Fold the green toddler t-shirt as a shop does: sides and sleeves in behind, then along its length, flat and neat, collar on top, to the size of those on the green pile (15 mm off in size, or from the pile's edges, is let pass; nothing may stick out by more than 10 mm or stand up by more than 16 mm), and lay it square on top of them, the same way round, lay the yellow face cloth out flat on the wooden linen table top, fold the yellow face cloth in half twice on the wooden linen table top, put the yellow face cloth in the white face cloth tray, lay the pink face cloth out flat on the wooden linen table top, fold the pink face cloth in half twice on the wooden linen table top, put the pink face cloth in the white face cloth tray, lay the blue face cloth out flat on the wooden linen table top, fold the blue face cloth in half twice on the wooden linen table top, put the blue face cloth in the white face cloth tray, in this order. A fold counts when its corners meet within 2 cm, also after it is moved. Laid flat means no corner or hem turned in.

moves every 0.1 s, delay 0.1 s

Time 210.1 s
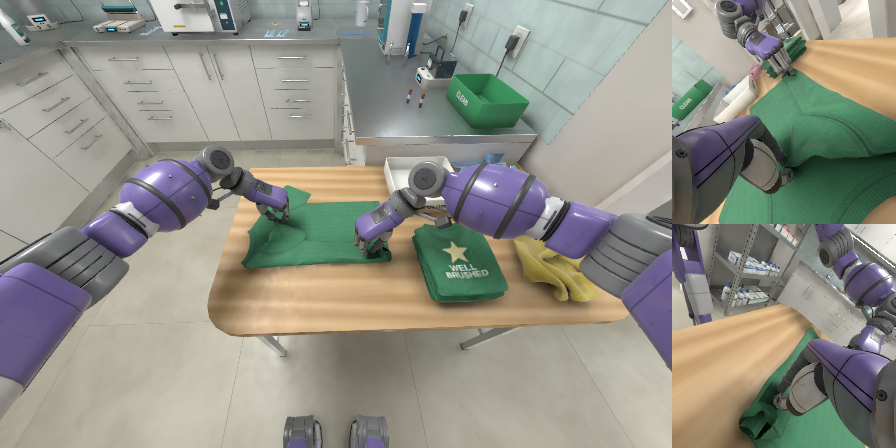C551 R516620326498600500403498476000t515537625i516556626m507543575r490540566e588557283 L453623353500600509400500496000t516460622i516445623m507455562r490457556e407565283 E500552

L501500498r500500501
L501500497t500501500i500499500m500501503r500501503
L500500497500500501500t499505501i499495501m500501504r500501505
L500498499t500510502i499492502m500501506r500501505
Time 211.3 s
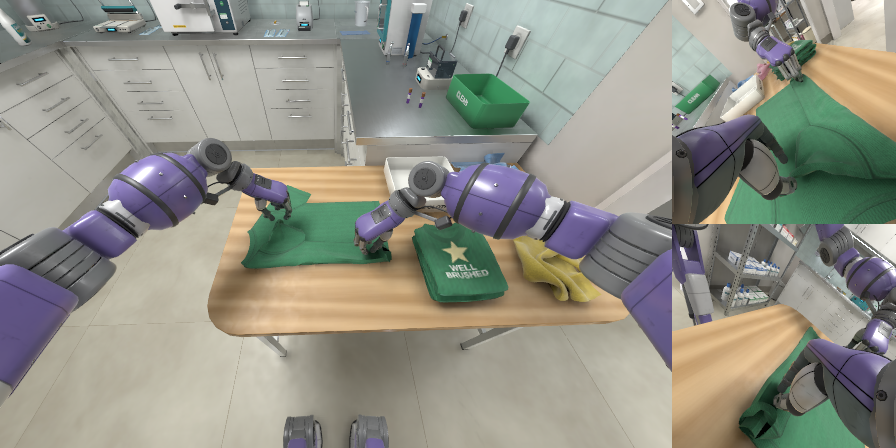C551 R516620326498600500403498476000t515537625i516556626m507543575r490540566e588557283 L455616351499600504401500486012t515473624i515434626m506457572r490460566e404563282 E500552

L504487499496492500500m500500502
hold
L501497499499498499500
hold
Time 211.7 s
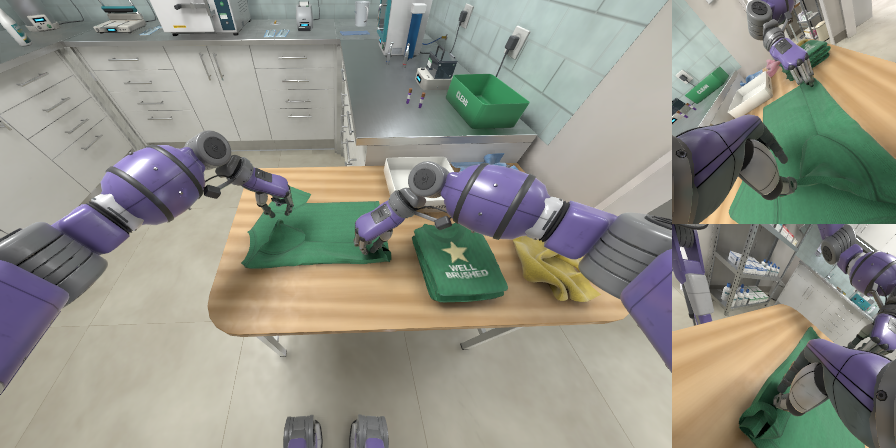C551 R516621326498600500403498476000t515537625i516556626m507543575r490540566e587557283 L456613351500600500402500479013t515473624i515434626m506457574r490460566e403561282 E500552

hold
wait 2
R500501500
R500502500
hold
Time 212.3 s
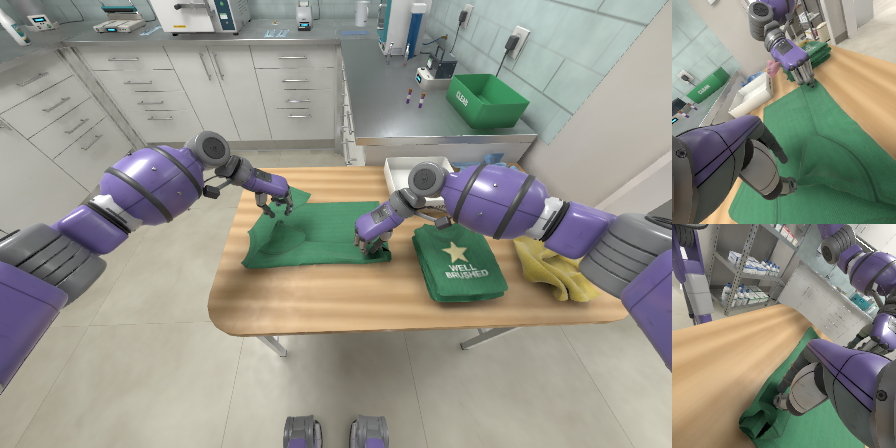C551 R516621326498600500403498476000t515537625i516556626m507543575r490540566e587557283 L456613351500600500402500479013t515473624i515434626m506457574r490460566e402561282 E500552

R500502499
hold
R500502500
hold
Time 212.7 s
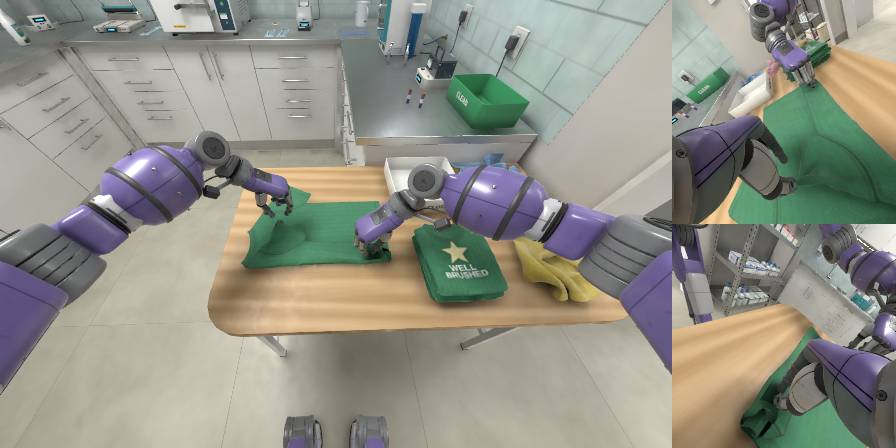C551 R516621326498600500403498475000t515537625i516556626m507543575r490540566e587558283 L456613351500600500402500479013t515473624i515434626m506457574r490460566e402561282 E500552

R500502500
hold
R500502500
Rt499498500i499503500
